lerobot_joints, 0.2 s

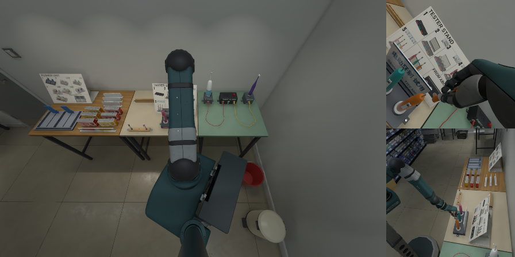R joints 61 47 110 -18 -9, 347 -500 292, -5 -11 -99, 59 -81 7, 0, tips 16 41 125, 24 55 125, 6 54 126. Torso joints 937. Base. Head -64 57. Camera -27 110 1055, 24 -48 -84, -90 -44 0
{"j1.pos": 61.2, "j2.pos": 47.1, "j3.pos": 109.6, "j4.pos": -17.9, "j5.pos": -9.0, "grip.pos": 0, "thumb_x.pos": 15.9, "thumb_y.pos": 41.2, "thumb_z.pos": 124.7, "index_x.pos": 24.3, "index_y.pos": 55.1, "index_z.pos": 125.3, "middle_x.pos": 5.9, "middle_y.pos": 54.1, "middle_z.pos": 125.9, "t1.pos": 936.7, "forward.pos": 0.0, "left.pos": 0.0, "turn_left.pos": 0.0, "pan.pos": -63.8, "tilt.pos": 57.4}

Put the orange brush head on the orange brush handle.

{"j1.pos": 59.8, "j2.pos": 49.2, "j3.pos": 107.1, "j4.pos": -17.4, "j5.pos": -9.1, "grip.pos": 0, "thumb_x.pos": 15.5, "thumb_y.pos": 45.6, "thumb_z.pos": 123.0, "index_x.pos": 23.8, "index_y.pos": 53.3, "index_z.pos": 124.7, "middle_x.pos": 6.6, "middle_y.pos": 50.6, "middle_z.pos": 124.9, "t1.pos": 936.6, "forward.pos": -0.1, "left.pos": 0.0, "turn_left.pos": 0.0, "pan.pos": -63.8, "tilt.pos": 57.4}
